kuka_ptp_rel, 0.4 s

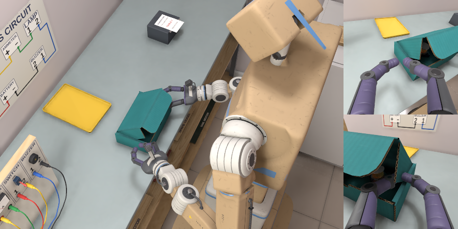R joints -13 6 -27 95 2 0 89, 417 -77 81, 89 43 -17, 44 -90 0, 0, tips 0 -7 145, 0 8 144. L joints -23 28 -16 124 -9 -25 118, 371 182 121, 80 -44 -41, -42 -90 13, 6, tips 0 12 145, 0 -11 145. Torso joints 533. Base. Camera -65 800 1383, 26 -52 -82, -90 -44 0

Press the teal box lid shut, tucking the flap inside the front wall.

L: PTP_REL {A1 31.05, A2 -0.63, A3 -7.88, A4 -3.85, A5 -29.45, A6 -20.34, A7 37.26}
L: GRIP(3.3)
L: SET_thumb({thumb_x 0.0, thumb_y 0.8, thumb_z 0.5})
L: SET_index({index_x 0.0, index_y -0.6, index_z 0.6})
